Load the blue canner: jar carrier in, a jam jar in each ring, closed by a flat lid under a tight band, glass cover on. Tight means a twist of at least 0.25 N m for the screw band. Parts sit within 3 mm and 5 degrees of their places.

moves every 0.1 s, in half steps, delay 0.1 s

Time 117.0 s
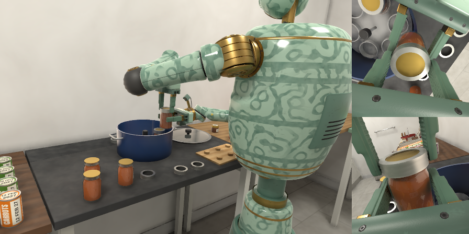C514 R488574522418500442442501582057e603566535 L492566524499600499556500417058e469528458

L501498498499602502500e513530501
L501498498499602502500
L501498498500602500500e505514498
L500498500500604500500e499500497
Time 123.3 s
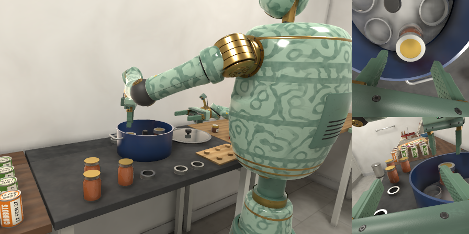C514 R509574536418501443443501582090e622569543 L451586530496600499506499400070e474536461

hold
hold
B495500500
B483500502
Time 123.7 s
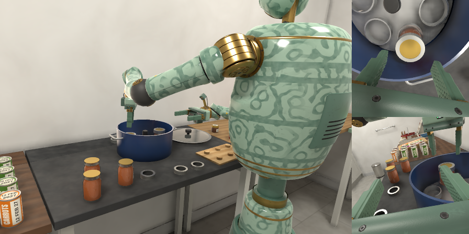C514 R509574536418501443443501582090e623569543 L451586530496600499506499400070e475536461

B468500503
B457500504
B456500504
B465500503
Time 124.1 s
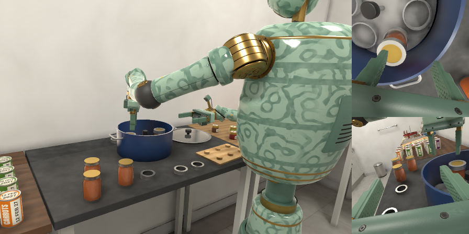C514 R518574523419501442442501581090e632569530 L459586516496600499507499400070e484536446

B481500502
hold
hold
hold
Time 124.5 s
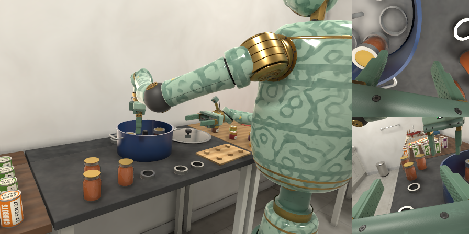C514 R521574517419501442442501581090e634569526 L463586510496600499507499400070e487536442

hold
hold
hold
hold
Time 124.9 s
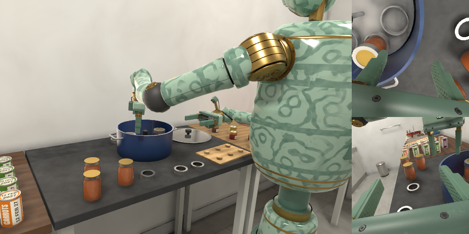C514 R521574517419501442442501581090e634569526 L463586510496600499507499400070e487536442

hold
L501498498
hold
L505498489500490500500
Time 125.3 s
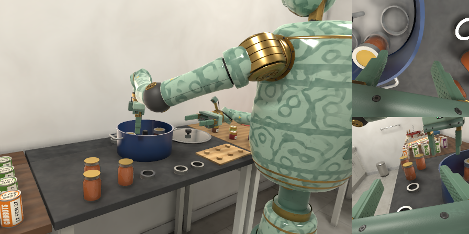C514 R521574517419501442442501581090e634569526 L463586510496600499507499400070e487536442

L513498473500474500500
L526496446501456498500
L537496420501440498500
L543502405501426498500
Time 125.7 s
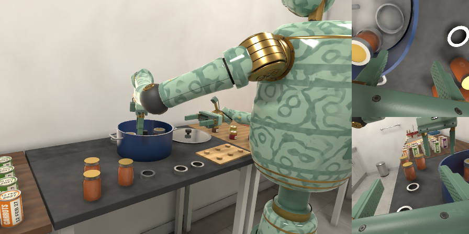C514 R521574517419501442442501581090e634569526 L467586502497600499532500405070e484537429

L544510401502418496500
L540534413502414496500
L533562429502414496500
L524586451502418496500
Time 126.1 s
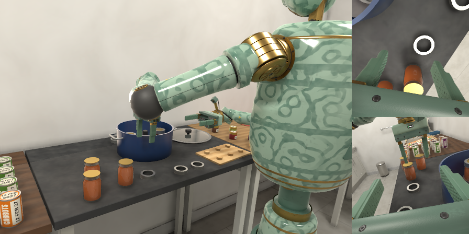C514 R521574517419501442442501581090e634569526 L476591482498600499581501441070e483536409

L514596471501426498500
L508586486501442498500
L505562493500460500500
L502538496502478501500
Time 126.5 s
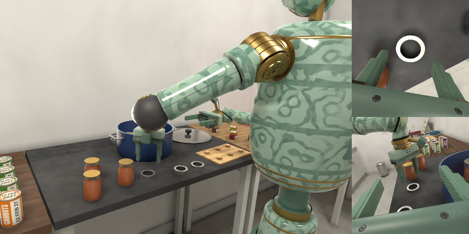C514 R521574517419501442442501581090e634569526 L478610476500600499599500487070e486542406

L500522500502492501500
L500510500
hold
hold
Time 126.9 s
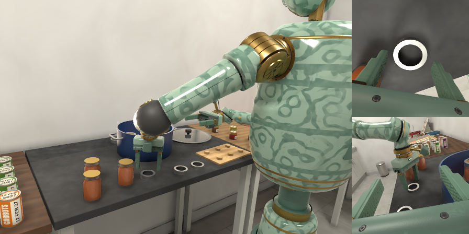C514 R521574517419501442442501581090e634569526 L478614476500600500600500494070e487543406

hold
L500520500
L500540500
L500536500
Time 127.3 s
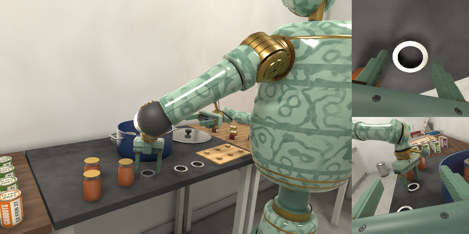C514 R521574517419501442442501581090e634569526 L478619476500600500600500494070e488545407

L500520500
L500508500
hold
hold
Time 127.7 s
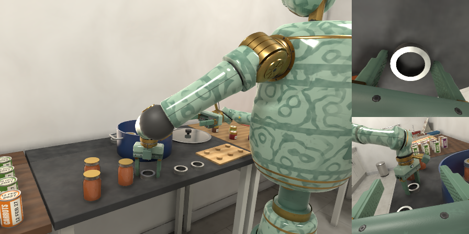C514 R521574517419501442442501581090e634569526 L478622476500600500600500494070e489547408

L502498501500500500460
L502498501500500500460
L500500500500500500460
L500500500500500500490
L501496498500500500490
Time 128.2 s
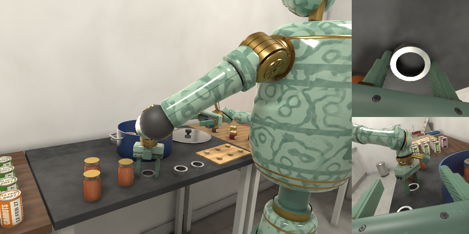C514 R521574517419501442442501581090e634569526 L478622476500600500600500494057e489547408

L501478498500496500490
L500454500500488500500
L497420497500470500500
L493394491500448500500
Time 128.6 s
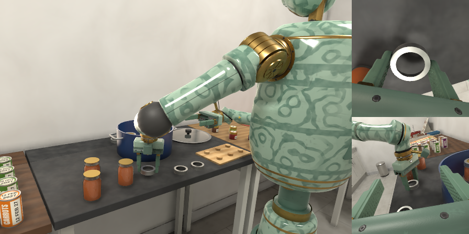C514 R521574517419501442442501581090e634569526 L478612476500600500600500505058e487542406

L483382482500430500500
L472386469499420497500
L456406454499410497500
L440432439501404498500
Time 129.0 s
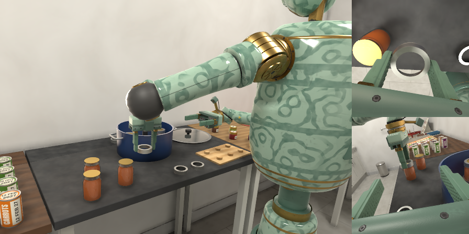C514 R521574517419501442442501581090e634569526 L472588470500600500580500560057e481528398

L426462422501402498500
L414482409500402500500
L409494405500406500500
L410498408500410500500
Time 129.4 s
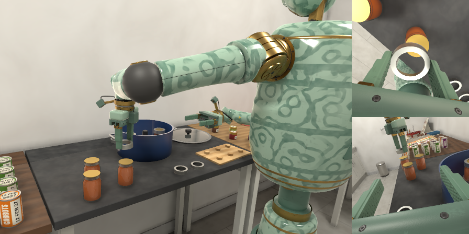C514 R521574517419501442442501581090e634569526 L454583451501600500519500598057e482516386

L416510414499416502500
L428524423499426502500
L452536448497444501500
L476540475499460502500
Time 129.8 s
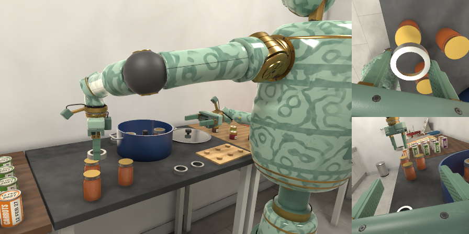C514 R521574517419501442442501581090e634569526 L438588436501600500464500593057e484514383

L492534493499480502500
L501522498500494500500
L502510501
hold
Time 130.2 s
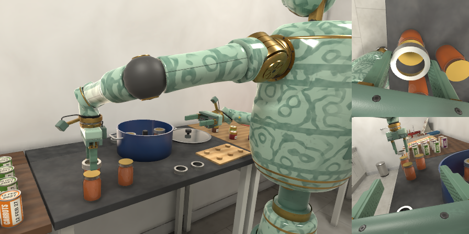C514 R521574517419501442442501581090e634569526 L437593435500600500455500589057e484516383

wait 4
L502498501
hold
hold
hold
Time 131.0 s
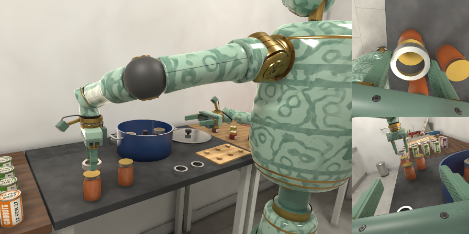C514 R521574517419501442442501581090e634569526 L437593435500600500455500589057e484516384

L500522500501500498500
L500542500
L502538501501500498500
L502522501
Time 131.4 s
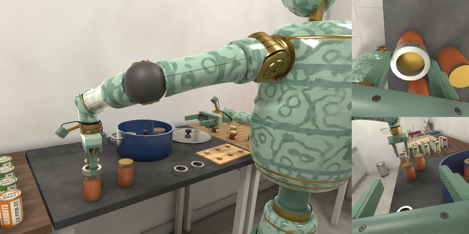C514 R521574517419501442442501581090e634569526 L438600435502600500455500589057e483520385

L500510500
hold
hold
hold
L501502498500528500500
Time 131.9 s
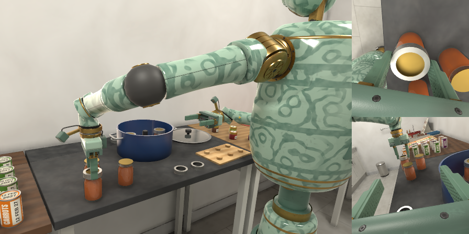C514 R521574517419501442442501581090e634569526 L438601435502600501455500589057e483520386

L501504498500560500500
L500504500500584500500
L500504500498602499500
L502506501498610499500
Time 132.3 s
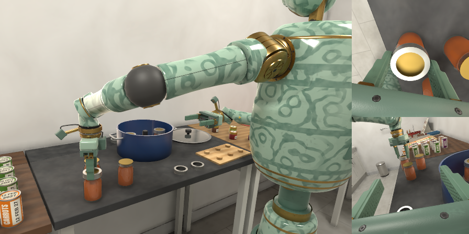C514 R521574517419501442442501581090e634569526 L437601435501600500502500600057e484521386

L502506501498612499500
L502506501498612499500
L503506499498612499500
L503506499498612499500
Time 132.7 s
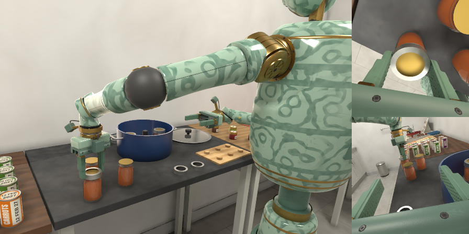C514 R521574517419501442442501581090e634569526 L437601435501600498575501566057e484522386

L501506498498614499500
L501506498500614500500
L501506498500612500500
L501506498497612501500
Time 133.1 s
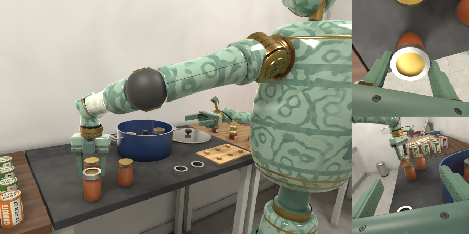C514 R521574517419501442442501581090e634569526 L437601435500600499599500487057e484522386

L500506500499612502500
L500506500499612502500
L500506500499612502500
L500506500500612500500
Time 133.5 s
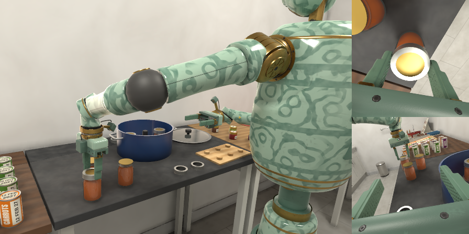C514 R521574517419501442442501581090e634569526 L437601435499600499557500418057e484523385

L500506500500612500500
L500506500502612501500
L500506500500610500500
L500506500500604500500
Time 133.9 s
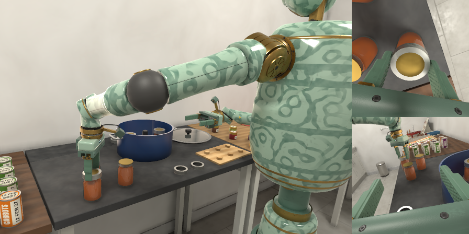C514 R521574517419501442442501581090e634569526 L437602435498600500477500403057e485523385

L500506500500588500500
L502506501500552500500
L502506501500520500500
hold
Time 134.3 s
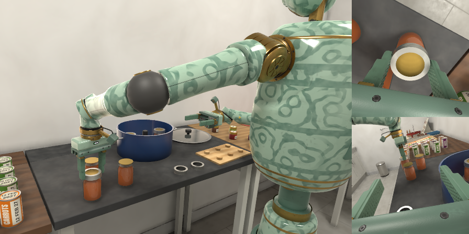C514 R521574517419501442442501581090e634569526 L437602435499600501432500427057e485524384

hold
L502484501500496500500
L504456502500488500500
L511416511500468500500
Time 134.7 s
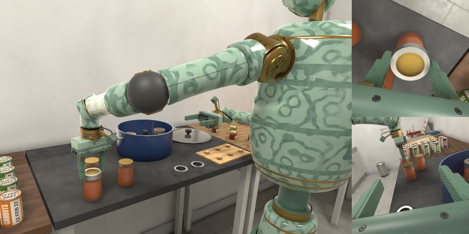C514 R521574517419501442442501581090e634569526 L437600435499600501433500426057e485521383

L524392525502448501500
L544390546502432501500
L564406567501420498500
L578430584501412498500
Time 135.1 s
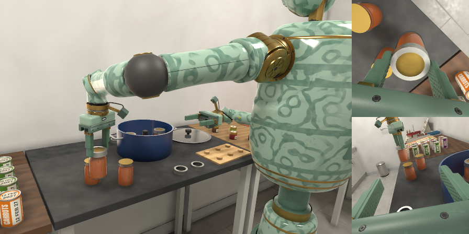C514 R521574517419501442442501581090e634569526 L445579442498600500469500405057e484514382

L586450591500406500500
L590468592500402500500
L591478595503400499500
L593484596503402499500
